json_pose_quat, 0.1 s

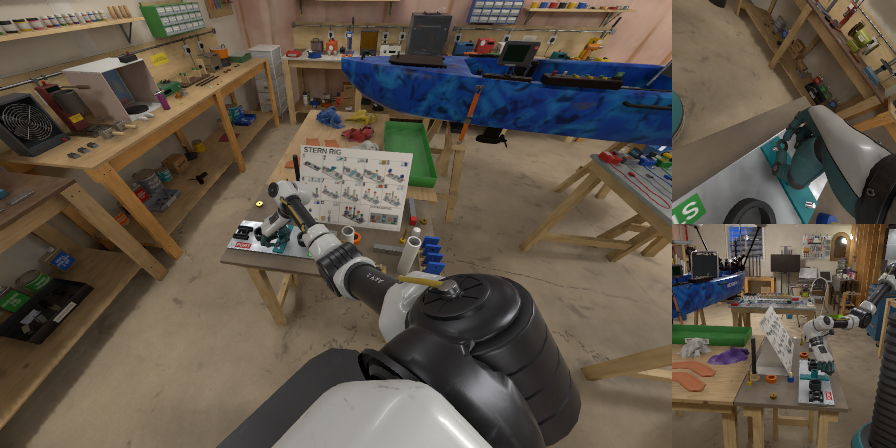R 570 -228 898, 0 1 -100, 34 94 1, 7, tips 18 31 106, 18 62 108, 6 45 64, -10 42 58, -22 41 53. Base. Head -41 47. Camera 53 -57 1546, 51 -45 -73, -66 -75 0
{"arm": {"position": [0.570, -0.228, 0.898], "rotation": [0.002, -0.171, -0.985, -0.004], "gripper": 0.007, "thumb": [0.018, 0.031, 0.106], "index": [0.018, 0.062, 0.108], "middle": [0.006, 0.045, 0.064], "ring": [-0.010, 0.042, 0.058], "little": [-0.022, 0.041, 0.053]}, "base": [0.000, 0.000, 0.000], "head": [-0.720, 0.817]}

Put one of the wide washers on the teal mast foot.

{"arm": {"position": [0.570, -0.228, 0.895], "rotation": [0.004, -0.171, -0.985, -0.010], "gripper": 0.000, "thumb": [0.019, 0.034, 0.105], "index": [0.018, 0.059, 0.106], "middle": [0.006, 0.044, 0.064], "ring": [-0.011, 0.042, 0.057], "little": [-0.021, 0.041, 0.053]}, "head": [-0.717, 0.818]}
